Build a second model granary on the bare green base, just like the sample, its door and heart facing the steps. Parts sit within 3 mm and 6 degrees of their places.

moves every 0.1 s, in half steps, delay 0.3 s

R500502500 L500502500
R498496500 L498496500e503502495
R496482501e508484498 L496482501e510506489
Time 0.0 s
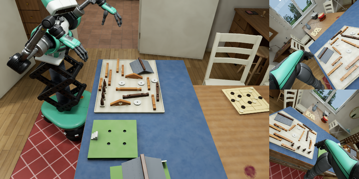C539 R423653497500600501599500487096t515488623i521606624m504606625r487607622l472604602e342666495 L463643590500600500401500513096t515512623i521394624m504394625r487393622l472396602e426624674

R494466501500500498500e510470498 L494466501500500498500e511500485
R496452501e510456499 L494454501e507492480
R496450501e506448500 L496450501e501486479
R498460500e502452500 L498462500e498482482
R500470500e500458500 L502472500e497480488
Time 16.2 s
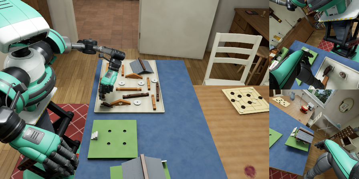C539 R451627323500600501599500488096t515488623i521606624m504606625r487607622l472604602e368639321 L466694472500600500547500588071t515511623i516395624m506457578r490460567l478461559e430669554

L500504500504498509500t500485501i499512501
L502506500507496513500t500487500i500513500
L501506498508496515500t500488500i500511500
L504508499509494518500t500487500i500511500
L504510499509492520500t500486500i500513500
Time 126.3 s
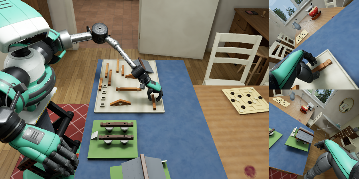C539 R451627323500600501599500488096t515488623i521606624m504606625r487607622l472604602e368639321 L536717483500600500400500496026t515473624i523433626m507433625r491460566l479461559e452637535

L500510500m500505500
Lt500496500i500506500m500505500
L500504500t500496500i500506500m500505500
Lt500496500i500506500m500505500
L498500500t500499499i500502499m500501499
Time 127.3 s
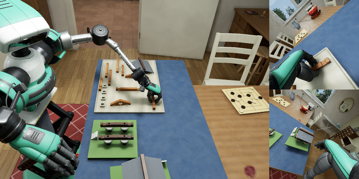C539 R451627323500600501599500488096t515488623i521606624m504606625r487607622l472604602e368639321 L536718483500600500400500496012t515468624i524441626m506440625r491460565l479461559e452638535

Li498509497l501499498e501488498
Lr500500497l500500498
Lr500500497l500500498
L498500499
L493482489r499499498l500499498
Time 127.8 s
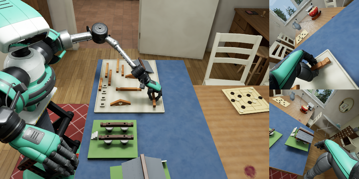C539 R451627323500600501599500488096t515488623i521606624m504606625r487607622l472604602e368639321 L536715483500600500400500496011t515467624i524441626m506441625r491460561l479460555e452636536

L487460474
L471448443500498498500
L455448412i498510497r500499498l500499499e507468478
L443456391e512464460
L439466383e517470446
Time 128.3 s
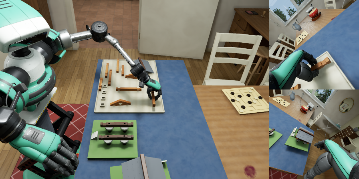C539 R451627324500600501599500488096t515488623i521606624m504606625r487607622l472604602e368639321 L533708477501600500400501496011t515467624i524441626m506441625r490460558l479459552e452633535

L439474381m500508496r500498499l500499499e519476435
L437482380500500500500e519484427
L437484380500498498500e516484417
L437490380e513490412
L440496385e508496411
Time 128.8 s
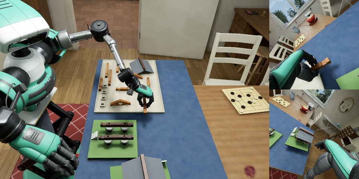C539 R451627323500600501599500488096t515488623i521606624m504606625r487607622l472604602e368639321 L517698447502600500400502495011t515467624i524442626m507441625r490458556l478458551e456626521

L444504394e503500415
L456512416
L468518440500500498500
L484522469
L496522491500500500500
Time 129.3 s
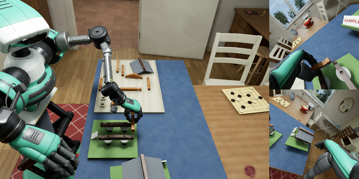C539 R451627323500600501599500488096t515488623i521606624m504606625r487607622l472604602e368639321 L503697420502600500400502494011t515467624i524442626m507441625r490457556l478458551e458626502

Lt503483495
L500506502
hold
hold
L500504502498500500500
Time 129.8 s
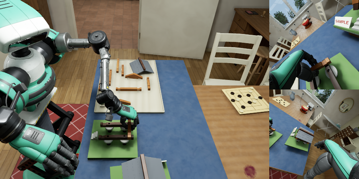C539 R451627324500600501599500488096t515488623i521606624m504606625r487607622l472604602e368639321 L500701415502600500400502494011t515467624i524442626m507441625r490457556l478458551e458629494

L499506504496502501500
L499510504496502501500
L499510502
L500512502
L500512500
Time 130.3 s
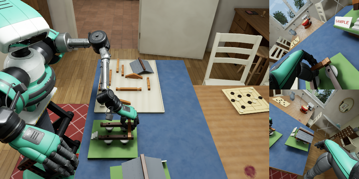C539 R451627323500600501599500488096t515488623i521606624m504606625r487607622l472604602e368639321 L499702415502600498400502495011t516467624i524442626m507441625r490457556l478458551e458630496

L500512500
L500510500
L500508500
L500506500
hold
